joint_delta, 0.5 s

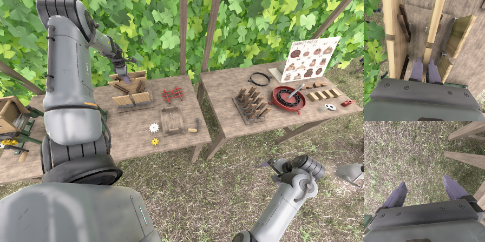R joints 39 -7 -7 62 -5 -102 15, 628 -132 62, 0 0 -100, 0 100 0, 94. L joints -37 124 -54 71 8 45 -86, 238 808 155, 0 0 -100, -35 -94 0, 15. Torso joints 478. Base. Head 57 60. Camera 196 56 744, 27 42 -87, 84 -54 0

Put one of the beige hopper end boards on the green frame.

R501499500499500501500500 L520514482507502511501485 B500500500 E500500
